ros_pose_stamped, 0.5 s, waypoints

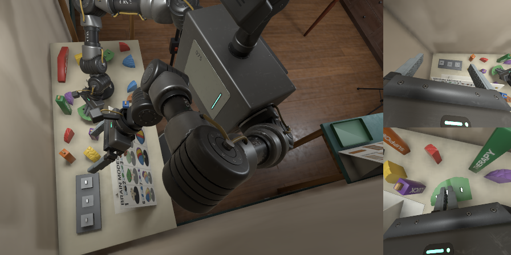R 500 -293 883, 48 10 -87, 22 -97 1, 5. L 513 60 1331, 71 -1 -71, -32 -89 -31, 110. Base. Camera 484 281 1955, -36 -24 -90, -85 48 21
right_pose: {position: {x: 0.4995, y: -0.2932, z: 0.8828}, orientation: {x: -0.962, y: -0.110, z: -0.250, w: 0.026}}
right_gripper: {position: 0.0052}
left_pose: {position: {x: 0.5129, y: 0.0595, z: 1.3308}, orientation: {x: -0.898, y: 0.214, z: -0.374, w: 0.086}}
left_gripper: {position: 0.1100}
base: {forward: 0.0000, left: 0.0000, turn_left: 0.000}

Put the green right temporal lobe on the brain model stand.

right_pose: {position: {x: 0.4556, y: -0.3371, z: 0.9550}, orientation: {x: -0.899, y: -0.383, z: -0.197, w: 0.082}}
right_gripper: {position: 0.0000}
left_pose: {position: {x: 0.5123, y: 0.0597, z: 1.3311}, orientation: {x: -0.898, y: 0.214, z: -0.374, w: 0.086}}
base: {forward: 0.0001, left: 0.0000, turn_left: 0.001}
